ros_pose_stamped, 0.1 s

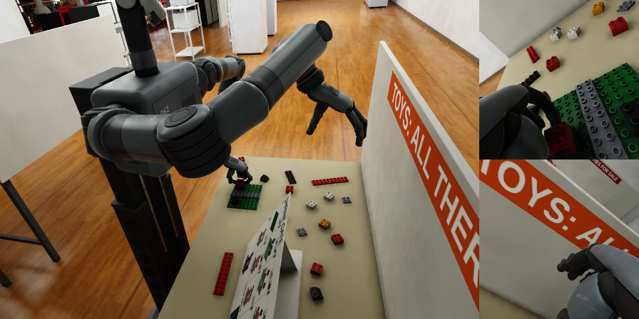R 536 49 1238, 0 0 -100, 100 0 0, 96, tips 17 -13 122, 29 106 123, 6 107 125, -18 107 121. L 133 318 789, 1 -2 -100, -93 -37 0, 14, tips 16 -25 107, 26 -67 109, 6 -45 63, -14 -43 57. Base. Camera 590 -631 1606, -36 76 -55, 92 37 -9
right_pose: {position: {x: 0.5363, y: 0.0493, z: 1.2382}, orientation: {x: -0.707, y: -0.707, z: 0.000, w: 0.000}}
right_gripper: {position: 0.0960}
right_thumb: {thumb_x: 0.0168, thumb_y: -0.0127, thumb_z: 0.1219}
right_index: {index_x: 0.0291, index_y: 0.1060, index_z: 0.1235}
right_middle: {middle_x: 0.0056, middle_y: 0.1070, middle_z: 0.1246}
right_ring: {ring_x: -0.0180, ring_y: 0.1068, ring_z: 0.1211}
left_pose: {position: {x: 0.1326, y: 0.3181, z: 0.7890}, orientation: {x: 0.829, y: -0.560, z: 0.009, w: 0.004}}
left_gripper: {position: 0.0145}
left_thumb: {thumb_x: 0.0157, thumb_y: -0.0249, thumb_z: 0.1068}
left_index: {index_x: 0.0258, index_y: -0.0668, index_z: 0.1086}
left_middle: {middle_x: 0.0056, middle_y: -0.0448, middle_z: 0.0630}
left_ring: {ring_x: -0.0135, ring_y: -0.0427, ring_z: 0.0565}
base: {forward: 0.0000, left: 0.0000, turn_left: 0.000}

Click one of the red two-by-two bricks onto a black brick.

right_pose: {position: {x: 0.5370, y: 0.0503, z: 1.2383}, orientation: {x: -0.707, y: -0.707, z: 0.000, w: 0.000}}
left_pose: {position: {x: 0.1318, y: 0.3176, z: 0.7879}, orientation: {x: 0.829, y: -0.559, z: 0.007, w: 0.005}}
left_gripper: {position: 0.0000}
left_thumb: {thumb_x: 0.0177, thumb_y: -0.0359, thumb_z: 0.1038}
left_index: {index_x: 0.0248, index_y: -0.0538, index_z: 0.1036}
left_middle: {middle_x: 0.0056, middle_y: -0.0448, middle_z: 0.0629}
left_ring: {ring_x: -0.0134, ring_y: -0.0428, ring_z: 0.0564}
